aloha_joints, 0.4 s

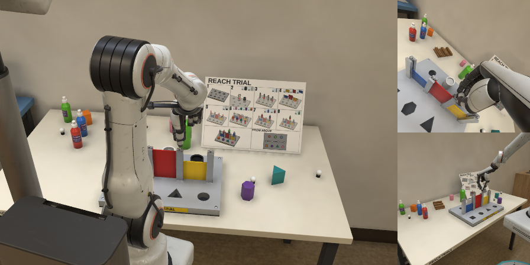R joints 1 -3 130 33 26 -63, 549 65 972, 1 0 -100, 93 38 1, 8, tips 22 49 176, 34 78 177, 9 80 178, -15 62 79, -31 60 72. Torso joints 505. Base. Camera -490 -313 1736, 80 24 -56, 30 -95 2
[0.020, -0.049, 2.271, 0.578, 0.450, -1.097, 0.06, 0.022, 0.049, 0.176, 0.034, 0.078, 0.177, 0.009, 0.080, 0.178, -0.015, 0.062, 0.079, -0.031, 0.060, 0.072, 0.505, 0.000, 0.000, 0.000]

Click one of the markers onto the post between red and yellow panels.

[0.029, -0.043, 2.302, 0.737, 0.420, -1.240, 0.00, 0.022, 0.072, 0.169, 0.031, 0.068, 0.174, 0.008, 0.067, 0.172, -0.014, 0.061, 0.079, -0.031, 0.060, 0.072, 0.505, 0.000, 0.000, 0.000]
